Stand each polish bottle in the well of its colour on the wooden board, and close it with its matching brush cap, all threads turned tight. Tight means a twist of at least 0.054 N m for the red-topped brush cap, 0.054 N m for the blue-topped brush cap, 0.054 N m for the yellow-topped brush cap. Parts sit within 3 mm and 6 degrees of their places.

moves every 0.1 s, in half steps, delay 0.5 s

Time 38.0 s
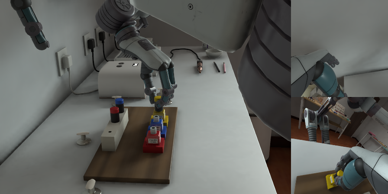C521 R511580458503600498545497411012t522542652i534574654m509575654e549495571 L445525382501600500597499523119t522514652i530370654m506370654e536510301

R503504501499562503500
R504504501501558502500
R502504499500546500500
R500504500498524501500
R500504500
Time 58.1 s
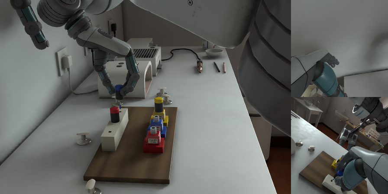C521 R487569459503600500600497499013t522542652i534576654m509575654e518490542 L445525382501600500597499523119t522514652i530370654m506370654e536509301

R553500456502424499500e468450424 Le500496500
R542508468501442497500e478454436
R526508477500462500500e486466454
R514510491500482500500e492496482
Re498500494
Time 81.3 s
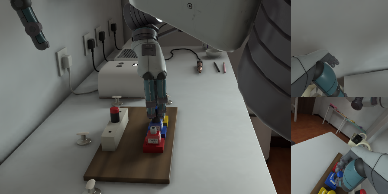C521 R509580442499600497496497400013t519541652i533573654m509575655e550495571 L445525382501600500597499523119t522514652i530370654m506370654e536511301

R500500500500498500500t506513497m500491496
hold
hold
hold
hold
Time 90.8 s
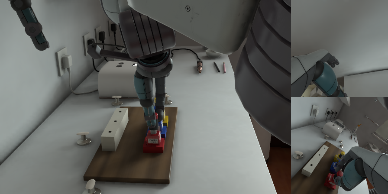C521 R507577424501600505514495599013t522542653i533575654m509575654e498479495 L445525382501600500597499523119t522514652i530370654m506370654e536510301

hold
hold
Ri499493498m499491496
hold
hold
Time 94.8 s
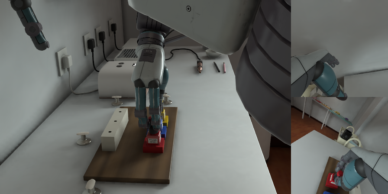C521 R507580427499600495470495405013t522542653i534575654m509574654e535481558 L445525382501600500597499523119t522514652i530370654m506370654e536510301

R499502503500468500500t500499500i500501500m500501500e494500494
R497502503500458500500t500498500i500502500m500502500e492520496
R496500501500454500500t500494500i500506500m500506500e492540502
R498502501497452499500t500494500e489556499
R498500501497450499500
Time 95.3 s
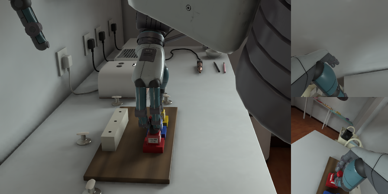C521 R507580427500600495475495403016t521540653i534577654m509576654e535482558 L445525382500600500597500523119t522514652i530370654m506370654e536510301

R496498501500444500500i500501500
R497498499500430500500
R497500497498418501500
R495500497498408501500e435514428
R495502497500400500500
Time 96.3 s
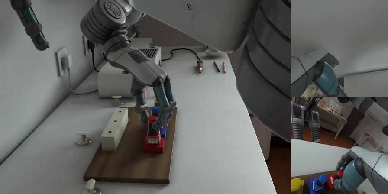C521 R507579427505600495581493442029t521533653i534583654m509582654e518497542 L445525382500600500597500523119t522514652i530370654m506370654e536509301

R499500498504396505500e462470407
R499500498504396505500e471476415
R499496496502394506500e479472427
R501500497500396506500
R504500499500400506500e491474459
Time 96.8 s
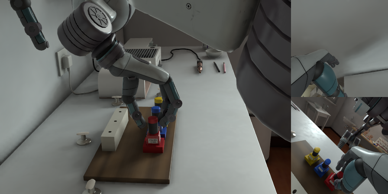C521 R507579426507600498594495535029t521533653i534583654m509582654e503494516 L445525382501600500597499523119t522514652i530370654m506370654e536510301

R501500497500416506500e496446461 Le500502500
R499498498500436506500e501438470
R498498501501462504500
R501500502501486502500
hold
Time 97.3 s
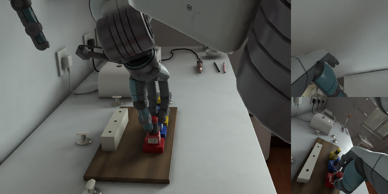C521 R508579425503600502518497598029t521533653i534583654m509582654e498488501 L445525382501600500597499523119t522514652i530370654m506370654e536510301

R498500501
hold
hold
Rt500502500i500497500m500498500
R497498499t500506500i500494500m500496500
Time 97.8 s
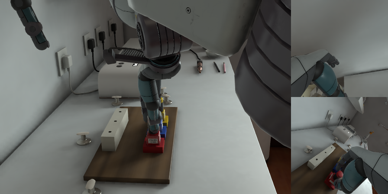C521 R507579425501600503495497600029t521533653i534583654m509582654e498481497 L445525382501600500597499523119t522514652i530370654m506370654e536511302

Rt500509500i500496500m500496500
Rt500503500i500495500m500496500
Rt500503500i500495500m500496500
R502502499500504500500t500498500m500501500
R500502500500522500500t501505499i499499499m500499499
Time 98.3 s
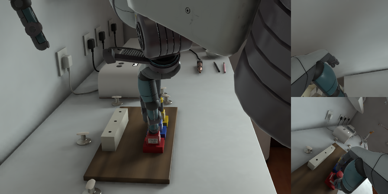C521 R507579425500600503495497600025t521535653i534580655m509581654e498480496 L445525382501600500597499523119t522514652i530370654m506370654e536511302

R498502501500546500500t501510498i499499499m500497499e499510504
R496502501500572500500t501509498m500496499
R499502503500590500500t501508498i499497499m500495499e503522529
R499504503499600498500t501508497i499495498m500494497e509522543 Le500504500
R499502503499604498500t501510497m500494497
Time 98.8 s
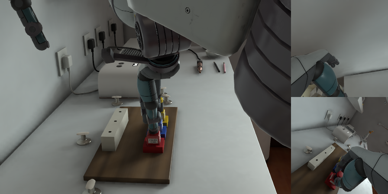C521 R507579425501600503507497600016t521540653i533574654m509578654e498481497 L445525382501600500597499523119t522514652i530370654m506370654e536511302

R499502504499606498500t501512496i499494498m500493497e520520571
R499502504499606498500t501513496e527512579
R499502503497604499500t501514496m499493498
R501502502497604499500i499494498e543514597 Le500498500
R501502504497606499500
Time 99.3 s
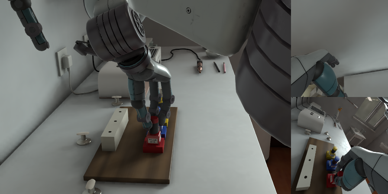C521 R507579425502600502580497559013t522542652i533574653m509577654e500486505 L445525382501600500597499523119t522514652i530370654m506370654e536511302

R501502504497606499500e560504605
R503502503497606499500
R503502501498604501500e570494595 Le498498501
R503502501498596501500m500492497
R503502501496588501500e561482567
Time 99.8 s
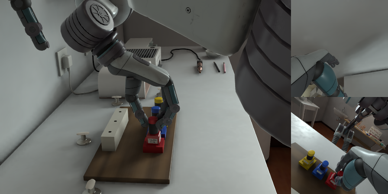C521 R507580426503600500594498467013t522542652i533574653m508576654e509489528 L445525382501600500597499523119t522514652i530370654m506370654e536511302

R502502499496576501500
R502502499498560501500
R502502499498550501500e525470519
R502502499499546503500e522478516
R502502499501546502500e519504519
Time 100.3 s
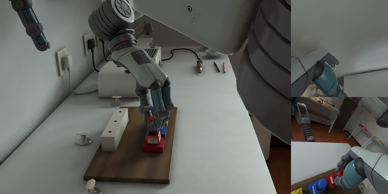C521 R507580426501600499534498406012t521542652i533574653m508576654e525487550 L445525382501600500597499523119t522514652i530370654m506370654e536510301

R502502499500546500500e518528524
R500502500498546501500e518542524
R500502500499530503500
R500500500499512503500
hold
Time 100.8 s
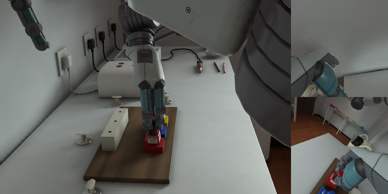C521 R507580426500600499492499400013t521542652i533574653m508576654e532482556 L445525382501600500597499523119t522514652i530370654m506370654e536510301

hold
Rt500511497i500495499m500493497e503512501
R500500500t500504499i500498500m500497499
Rt500499500i500501500m500501500e504520507
R497500499500496500500
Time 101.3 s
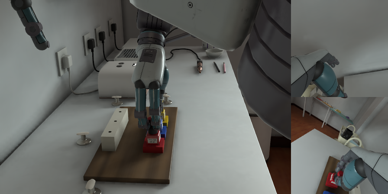C521 R507580426499600498470497405013t521542652i533574653m508576654e535488559 L445525382501600500597499523119t522514652i530370654m506370654e536510301

R500502500502478499500i499501500m500501500
R500502500502460499500t500499500i500501500m500501500
R496502501500450500500t500498500i500503500m500503500e486512490
R496502501500446500500t500495500i500505500m500505500e487536492
R499500503500444500500i500504500e484544488
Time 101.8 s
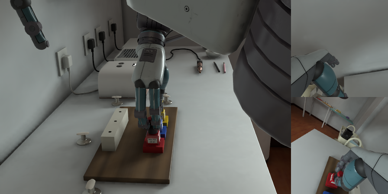C521 R507580426499600498471497404016t521541653i533575654m509578654e535491560 L445525382501600500597499523119t522514652i530370654m506370654e536510301

R498500501501442497500i500502500m500501500
R497498499501434497500t500498500i500501500m501500500
R499500496501422497500i500502500
R497500497502412499500t500498500e440512435
R497500497502402499500t500498501i500502501e430504417
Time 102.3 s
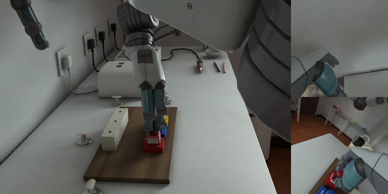C521 R507580426499600498515498401024t521537653i533580654m509582654e532495557 L445525382501600500597499523119t522514652i530370654m506370654e536510301

R497500497502394499500e425500402
R497498497502390499500e429496395
R497498497504390499500
R499498496504390501500e442484390
R501502496504390501500e450470394
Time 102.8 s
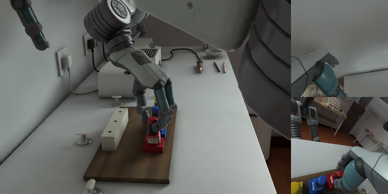C521 R507580426501600498578498438028t521534653i533582654m510582654e518500543 L445525382501600500597499523119t522514652i530370654m506370654e536510301

R499498496503390501500e460468406
R499498498503390501500e470476417
R500498500503392503500e478478431
R501498497503400503500e485462438
R502500499503418503500e491440451
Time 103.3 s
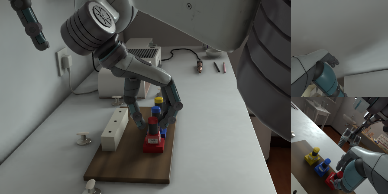C521 R507580425503600499594497534029t521533653i533583655m510582654e503497517 L445525382501600500597499523119t522514652i530370654m506370654e536510301

R499496498501444504500e496434459
R500498500503472503500
R498498501
R499502503500500500500
hold
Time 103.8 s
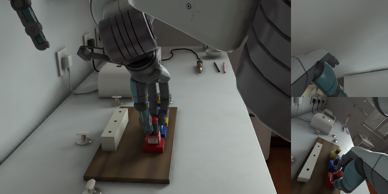C521 R507580425502600502530497595029t521533653i533583655m510582654e498488500 L445525382501600500597499523119t522514652i530370654m506370654e536510301

hold
R500498500t500504500i500497500m500498500
Rt500506500i500494500m500495500
Rt500506500
Rt500505500i500494500m500495500
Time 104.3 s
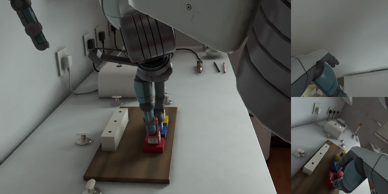C521 R507580425501600503518497598029t521533653i533583655m510582654e498484497 L445525382501600500597499523119t522514652i530370654m506370654e536510301

Rt500505500i500495500m500495500
R501500502500504500500t500503499i500498499m499499500
R501502502500524500500t501509497i500496498m499497498
R498504501500548500500t502516495i499494498m499495497e501508510
R496502501500574500500t501513496i499495498
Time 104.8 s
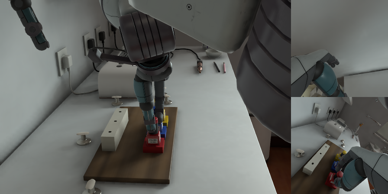C521 R507580425501600503518497598018t521539654i533577655m510577654e498484498 L445525382501600500597499523119t522514652i530370654m506370654e536510301

R499502503500594500500t502514496i499493498m500494498e511516547
R499502504499604498500t502514495
R499502504499608498500t502515495i499492497m500492497e523516572
R499502504499608498500
R499502504497608499500e542514598
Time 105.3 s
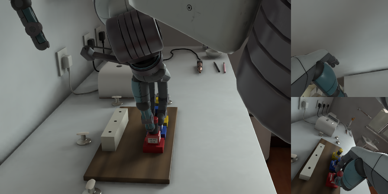C521 R507580425502600503557497582013t521542653i534575654m509576654e498486501 L445525382501600500597499523119t522514652i530370654m506370654e536510301

R499502504497608499500 Le500500500
R501502504497608499500e556510604
R504502505497604499500e561504600
R501500504498596501500
R503500501498578501500e555500575
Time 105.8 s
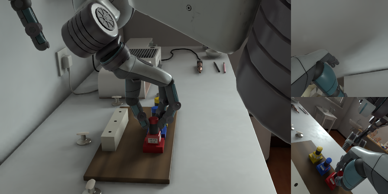C521 R507580425503600501600497507013t521542652i534574654m509576654e505490520 L445525382501600500597499523119t522514652i530370654m506370654e536510301

R503500501496560499500
R503500501496548501500e537494543
R501502502498544501500
R502500499498544501500
R503500501498544501500e527484527 Le498502501
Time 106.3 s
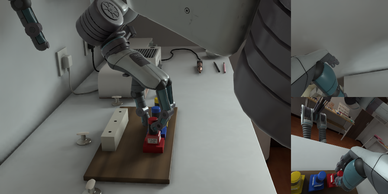C521 R507580426502600499565498424013t521542652i534574654m509575654e519491544 L445525382501600500597499523119t522514652i530370654m506370654e536510301

R503500501498542501500
R502500499500542500500t504516495i498493498e524504524
R502500499500542500500e526514528
R502500499500540500500e522520524
R500500500498532501500
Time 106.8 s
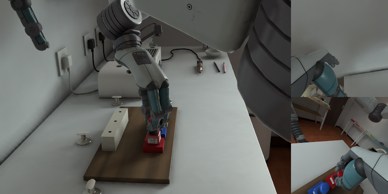C521 R507580426501600497532497405012t520542652i534573653m509575654e528488552 L445525382501600500597499523119t522514652i530370654m506370654e536510301

R500500500498522501500
R500500500500516500500
R500500500500500500500t508516495
hold
hold
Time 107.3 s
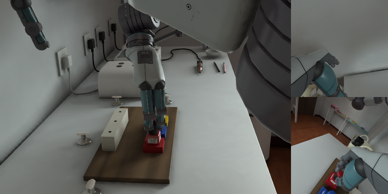C521 R507580426500600497495497400012t518542652i534573654m509576654e533490558 L445525382501600500597499523119t522514652i530370654m506370654e536510301

hold
hold
Rt508515496
Rt504507498i499497499m499496498
R500498500t500499500i500501500m500499500
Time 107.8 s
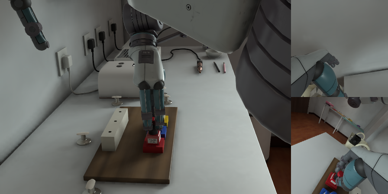C521 R507580426500600497494497400012t518542652i534573654m509576654e534490559 L445525382501600500597499523119t522514652i530370654m506370654e536510301

Rm500501500
R500496500i500501500
R500488500t501500500i500501500m500501500
R500476500t500499500i500502500m500502500
R500460500t501495500i500506500m500506500
R499444503t502489500i500511500m500509500
R496428514t502488500i500513500m500511500e528476521
R495420529t502490501i500510501
R492424540
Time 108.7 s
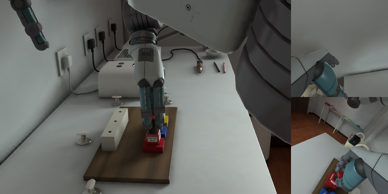C521 R507578426500600497493497400017t518539653i534575654m509579654e535490559 L445525382501600500597499523119t522514652i530370654m506370654e536510301

R488436548
R490458543
R493474532
R494488514t501500500
R497496505
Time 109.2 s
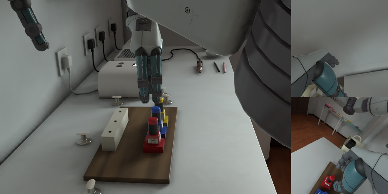C521 R506558433499600496493496400045t521525653i534590655m509591654e543486566 L445525382501600500597499523119t522514652i530370654m506370654e536510301

hold
hold
hold
hold
hold
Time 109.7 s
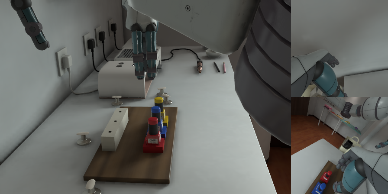C521 R505552439500600496493496400045t521525653i534590655m509591654e549488570 L445525382501600500597499523119t522514652i530370654m506370654e536510301

hold
hold
hold
hold
hold
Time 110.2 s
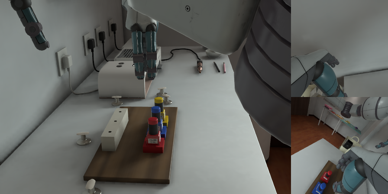C521 R505552439500600497493497400046t521525653i534590655m509591654e549488570 L445525382501600500597499523119t522514652i530370654m506370654e536510301

hold
hold
hold
hold
hold
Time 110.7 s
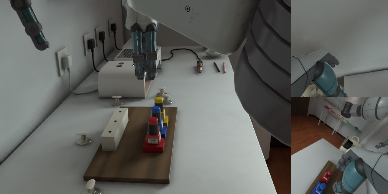C521 R505552439500600497493497400046t521525653i534590655m509591654e549488570 L445525382501600500597499523119t522514652i530370654m506370654e536510301

done
